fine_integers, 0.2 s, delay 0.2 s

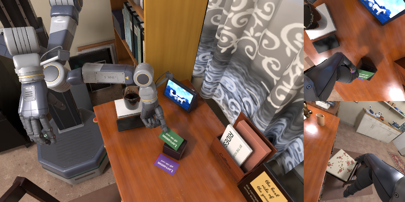R 507 79 278, 4 18 -98, 92 -40 -4, 96, tips 15 -12 123, 21 106 124, 4 106 125, -13 107 122, -28 104 102. L 543 418 96, 83 17 -53, 52 11 85, 0, tips 15 -39 125, 17 -53 126, 6 -44 75, -10 -40 66, -22 -39 59. Camera 937 190 794, -60 26 -76, 39 92 1
50689,7933,27842,-25137,-16481,-1995,9600,1492,-1201,12307,2112,10562,12425,394,10631,12533,-1256,10666,12164,-2816,10434,10224,54337,41828,9641,14589,17966,9947,0,1542,-3876,12456,1689,-5257,12599,609,-4391,7469,-978,-4033,6599,-2158,-3911,5913

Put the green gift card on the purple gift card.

50711,7965,27827,-25133,-16484,-2009,9600,1492,-1200,12307,2113,10562,12425,393,10631,12533,-1256,10666,12164,-2816,10434,10224,54536,41989,12120,14588,17963,9956,42,1601,-4977,12045,1870,-3977,12155,609,-4391,7169,-978,-4033,6299,-2058,-3911,5713
